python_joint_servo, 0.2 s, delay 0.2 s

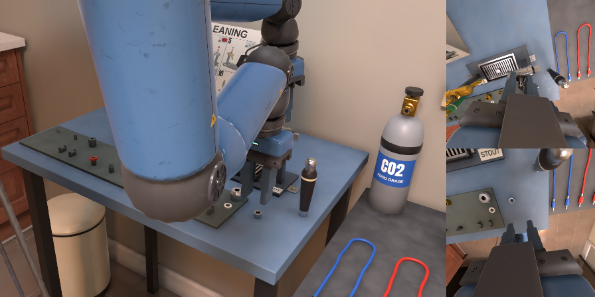R joints -11 6 93 0 -99 11, 466 -140 927, 0 0 -100, 1 -100 0, 28. L joints -28 50 35 0 -79 0, 642 -89 1004, 9 -5 -99, -48 -88 0, 21. Torso joints 831. Base. Camera -143 -435 1360, 76 46 -46, 54 -84 4
right.servo_j([-0.195, 0.103, 1.622, -0.001, -1.725, 0.189])
right.gripper.move(0.028)
left.servo_j([-0.497, 0.873, 0.613, 0.001, -1.377, 0.001])
left.gripper.move(0.021)
torso.move(0.831)
base.move(0.000, 0.000, 0.000)

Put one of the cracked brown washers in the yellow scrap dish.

left.servo_j([-0.497, 0.867, 0.639, 0.001, -1.397, 0.001])
left.gripper.move(0.000)
